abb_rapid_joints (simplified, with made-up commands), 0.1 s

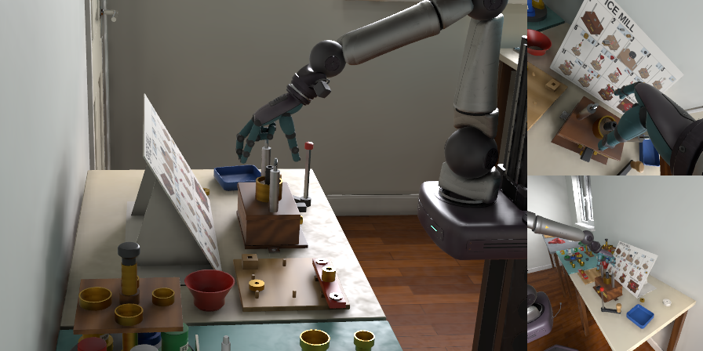R joints -35 4 -31 108 0 31 5, 521 49 184, 0 0 -100, 100 0 0, 96, tips 15 -10 124, 24 104 125, 6 105 126, -10 40 66, -22 39 60. Torso joints 559. Base. Camera 776 1777 801, -13 -93 -35, -99 12 4
MoveAbsJ [-35.1,4.5,-31.3,108.4,-0.5,30.7,5.0], v10, fine, tool0;
g_MoveTo 96.0;
Set_thumb [14.7,-10.0,123.7];
Set_index [23.9,103.8,125.0];
Set_middle [6.0,104.7,125.8];
Set_ring [-9.9,40.0,65.9];
Set_little [-21.6,38.7,59.8];
Set_torso [559.3];
Set_base [0.0,0.0,0.0];

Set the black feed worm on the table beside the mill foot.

MoveAbsJ [-31.9,3.6,-32.0,110.3,3.3,29.6,-1.7], v200, fine, tool0;
Set_thumb [14.7,-9.6,123.7];
Set_index [23.8,104.8,125.1];
Set_middle [6.0,104.5,125.8];
Set_ring [-9.9,39.9,65.8];
Set_little [-21.4,38.7,59.8];
Set_base [-0.1,0.1,0.0];
